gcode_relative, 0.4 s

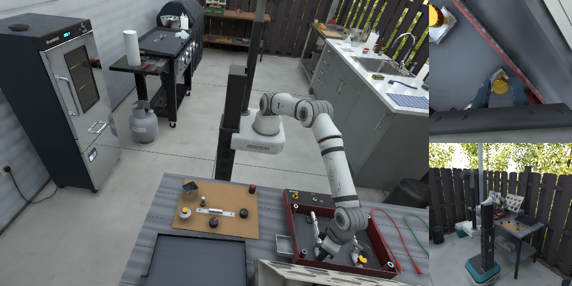R 246 -679 922, -1 -1 -100, -59 -81 1, 34. Base. Camera -154 -1118 1726, -5 77 -63, 99 12 7

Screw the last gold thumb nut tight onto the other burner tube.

G91 G1 X-0.1 Y-0.1 Z0.0 A0.6 B-0.1 C50.8 S34.4
